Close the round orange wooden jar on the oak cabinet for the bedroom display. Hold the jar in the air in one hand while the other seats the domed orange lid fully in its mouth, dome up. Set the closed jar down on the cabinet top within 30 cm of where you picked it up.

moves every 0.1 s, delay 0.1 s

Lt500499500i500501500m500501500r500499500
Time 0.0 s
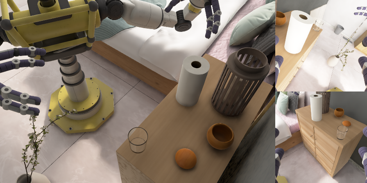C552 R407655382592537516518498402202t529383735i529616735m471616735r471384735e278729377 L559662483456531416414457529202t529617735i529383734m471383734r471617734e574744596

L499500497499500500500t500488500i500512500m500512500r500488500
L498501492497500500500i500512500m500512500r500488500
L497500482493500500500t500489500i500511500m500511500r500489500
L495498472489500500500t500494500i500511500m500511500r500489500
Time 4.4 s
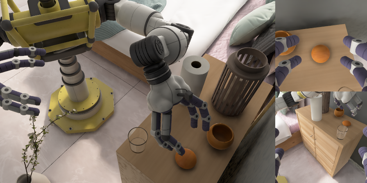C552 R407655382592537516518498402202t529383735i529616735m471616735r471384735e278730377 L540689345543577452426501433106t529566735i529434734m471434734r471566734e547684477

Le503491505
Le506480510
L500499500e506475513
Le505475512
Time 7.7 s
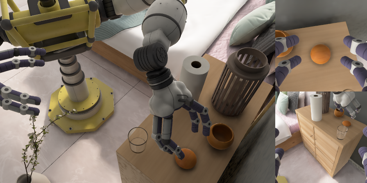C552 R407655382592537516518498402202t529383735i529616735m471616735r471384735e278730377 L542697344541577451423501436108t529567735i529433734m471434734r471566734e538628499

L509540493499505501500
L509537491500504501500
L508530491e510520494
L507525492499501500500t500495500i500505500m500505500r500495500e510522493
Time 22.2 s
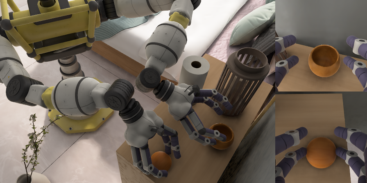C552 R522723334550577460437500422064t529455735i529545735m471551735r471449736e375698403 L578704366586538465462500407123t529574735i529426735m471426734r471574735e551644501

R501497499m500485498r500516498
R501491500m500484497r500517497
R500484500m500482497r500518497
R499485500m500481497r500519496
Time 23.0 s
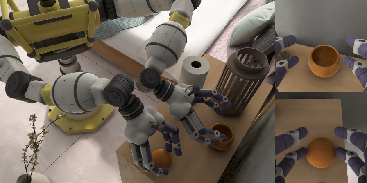C552 R523716334550576460437500422064t529455735i529545735m471551736r471450736e376693404 L578704366586538465462500407123t529574735i529426735m471426734r471574735e551644501

Rr500524494
R499499499m500475494r500525494
R497496497500499500500m500474494r500525494
R494491495m500473493r500526493
R488483491500497500500m500472493r500527493
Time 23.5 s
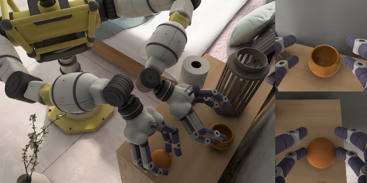C552 R522715333551576460438500422064t529455735i529545735m471551736r471450736e375693404 L578704366586538465462500407123t529574735i529426735m471426734r471574735e551644501

R483476489500495500500m500471492r500528492
R475471486501493500500m500471492r500529492
R469468486501490500500m500470492r500530492
R462469489501488500500m500469491r500531491e471497479
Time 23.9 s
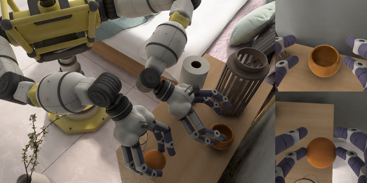C552 R513704329554576464445500417064t529455735i529545735m471550735r471450735e369689399 L578704366586538465462500407123t529574735i529426735m471426734r471574735e551644501

R458472494501486500500m500468491r500532491
R455479499501485500500m500467491r500533491 L500500499500498500500
R452484503501485501500m500467490r500534490 L499500497500495500500
R452488507501486501500m500466490r500535490 L498501495500491500500
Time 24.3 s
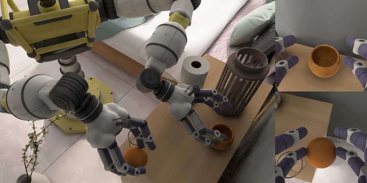C552 R492693328561576476465499406064t529455735i529545735m471550735r471450735e349691386 L578704366587538467465500406123t529574735i529426735m471426734r471574735e550644499

R452490509502487501500m500465490r500536490 L498502494500487499500
R451493510502488501500m500464490r500537489e465513485 L497503492500485499500
R452494510502488501500m500463489r500538489e468514488 L496504491500483500500
R457495510502490501500r500538488 L496503491500482500500
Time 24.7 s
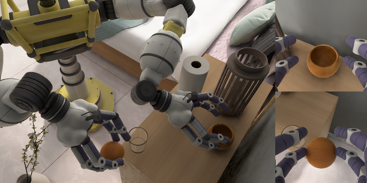C552 R474689333564576485480498402064t529455735i529545735m471550735r471450735e336696381 L577705364591538483482500402123t529574735i529426735m471426734r471574735e543646488

R466496508503493501500m500462489r500539488 L496503491500483499500
R476497506502495502500m500461488r500540488 L499507491500484499500
R485498504m500460488r500541487 L501513491500485499500
R493499502m500459488r500542487 L504521494500489498500
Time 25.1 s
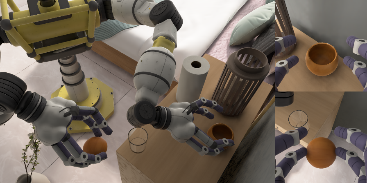C552 R461687336565576491488499401064t529455735i529545735m471550735r471450735e324701377 L576707361592539507507500400123t529574735i529426735m471426734r471574735e528654471

Rm500458487r500543486 L507528497500493498500
L509528499500497498500
Rm500457486r500544486 L508523500t500495500i500505500m500505500r500495500
Rm500456486r500545485 L506516500
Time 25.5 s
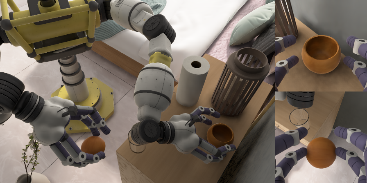C552 R460687336564577493489500401064t529455735i529545735m471550735r471450735e324700377 L579718360591538517518500402123t529574735i529426735m471426734r471574735e520665461

Rm500455486r500546485 L505512500i500505500m500505500r500495500
Rm500455485r500547484 L503508500i500503500m500504500r500497500
Rm500454485 Lt500490499i500515499m500515499r500485499
Rm500453485r500548484 Lt500496500i500506500m500506500r500494500
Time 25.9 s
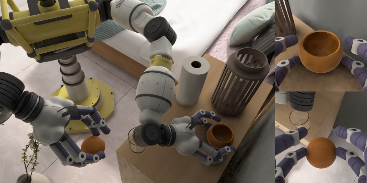C552 R460687337564577493489500401064t529455735i529545735m471550735r471450735e324700377 L581722360591537516517500401112t529570735i529432735m471432734r471569735e521668461

Rm500452484r500549483 Lt500499500i500499500m500498500r500501500
Rr500550483 Lt500504500
Rm500451483
Rm500450483r500551483 Lt500495500i500505500m500505500r500495500
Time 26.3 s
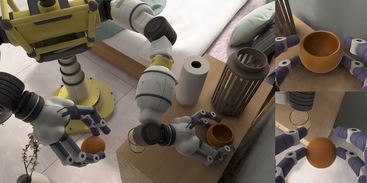C552 R460687337564577493489500401064t529455735i529545735m471550735r471450735e324700377 L581722360591537516517500401107t529567734i529434735m471434734r471566735e522667461

Rr500552482 Lt500495500i500505500m500505500r500495500
Rm500449482 Lt500495500i500505500m500505500r500495500
Rm500448482 Lt500495500i500505500m500505500r500495500
Lt500495500i500505500m500505500r500495500
Lt500495500i500505500m500505500r500495500
